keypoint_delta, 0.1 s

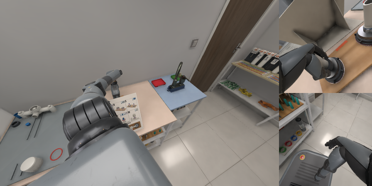R 152 985 -50, -52 85 9, 78 43 46, 96, tips 17 -13 122, 29 106 123, 6 107 125, -18 107 121. L -219 662 570, 2 100 0, -35 0 94, 40, tips 13 -18 123, 26 -73 124, 6 -76 125, -14 -42 56. Base. Head 54 46. Camera 1564, 0 72 70, 100 0 0

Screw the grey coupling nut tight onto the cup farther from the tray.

R500500501t500500500i500500500m500500500r500500500 L502504501506500487494500514t506460486i499520495m500523492r500500501 B500500500 E499500
